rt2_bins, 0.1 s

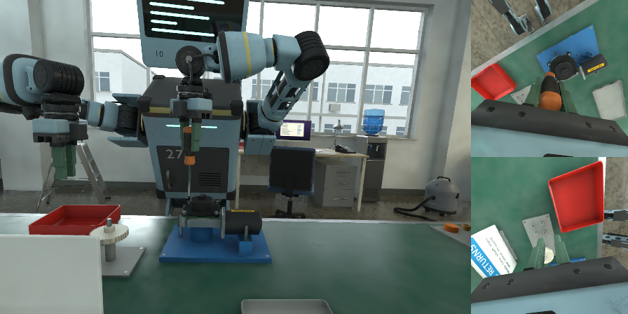R 441 -250 187, 0 0 -100, -100 2 0, 19. L 365 22 249, 0 0 -100, 65 76 0, 29. Base. Camera 995 108 318, -99 5 -15, 5 100 4

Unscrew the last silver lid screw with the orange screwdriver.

0 128 128 128 128 128 128 211 128 128 128 128 128 170 254 128 128 128
